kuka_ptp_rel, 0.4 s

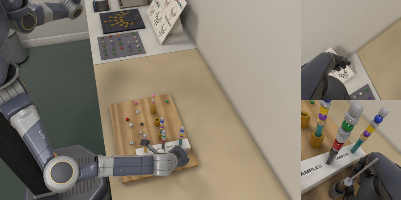R joints 57 64 -92 51 107 -48 -49, 581 -341 33, -5 15 -99, 86 50 3, 2, tips 18 34 106, 19 58 108, 7 44 68, -10 40 61, -21 39 55. L joints 47 76 -28 93 51 -115 13, 505 338 417, 0 0 -100, -100 0 0, 96, tips 15 12 123, 21 -106 124, 4 -106 125, -13 -107 122, -28 -104 102. Torso joints 627. Base. Camera 390 -814 974, 15 65 -74, 97 -23 -1

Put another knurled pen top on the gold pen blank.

R: PTP_REL {A1 3.75, A2 10.32, A3 -0.03, A4 10.55, A5 0.93, A6 -4.25, A7 10.75}
R: GRIP(0.5)
R: SET_thumb({thumb_x -0.1, thumb_y -1.2, thumb_z 0.8})
R: SET_middle({middle_x 0.0, middle_y 0.0, middle_z -1.0})
R: SET_ring({ring_x 0.1, ring_y 1.4, ring_z 0.0})
R: SET_little({little_x -0.3, little_y 1.1, little_z -0.5})
L: PTP_REL {A1 0.01, A2 -0.10, A3 -0.05, A4 0.03, A5 -0.05, A6 0.07, A7 -0.02}
